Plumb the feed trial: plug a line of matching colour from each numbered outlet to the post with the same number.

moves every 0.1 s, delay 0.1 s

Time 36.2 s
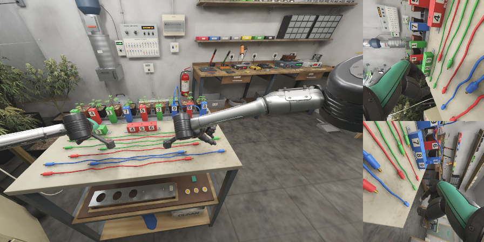C535 R532591343570571500500500600012t515528624i516567625m506543574r490540566l478539560e568519294 L395589342428570500500500400012t515472624i516434625m506456574r490460566l479461559e374536250 E500528

B499540538
B499528528
B500512513
hold
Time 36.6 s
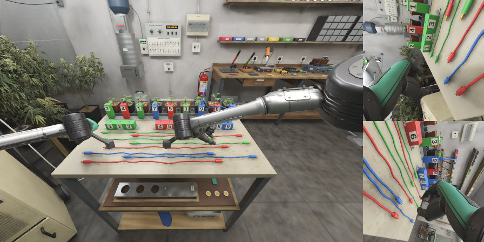C535 R534590343571570500500500600012t515528624i516567625m506543574r490540566l478539560e575519293 L396591342430571500500500400012t515472624i516434625m506456574r490460566l479461559e381536251 E500528

hold
hold
hold
hold
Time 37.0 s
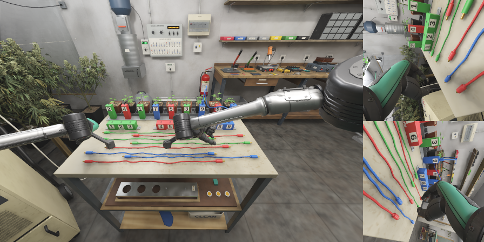C535 R533591343570571500500500600012t515528624i516567625m506543574r490540566l478539560e571519293 L395590342429570500500500400012t515472624i516434625m506456574r490460566l479461559e377536251 E500528

hold
hold
hold
hold
